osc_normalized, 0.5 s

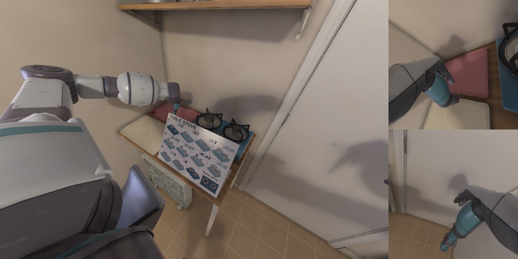R 672 -287 245, 0 0 -100, 100 0 0, 119, tips 21 -14 152, 30 130 154, 6 130 154. L 544 703 159, -12 20 -97, -71 -70 -6, 18, tips 22 -32 153, 23 -85 154, 8 -54 92. Base. Head 45 42. Camera 98 59 688, 53 53 -67, 71 -71 0

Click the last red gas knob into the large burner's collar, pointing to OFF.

[0.000, 0.000, 0.000, 0.000, 0.000, 0.000, -1.00, 0.000, 0.000, 0.000, 0.000, 0.000, 0.000, 0.000, 0.000, 0.000, -0.053, 0.698, -0.097, 0.045, 0.070, -0.396, 0.61, -0.004, 0.018, 0.006, -0.001, -0.015, 0.006, 0.000, 0.000, 0.000, 0.000, 0.000, 0.000, 0.000, 0.000]
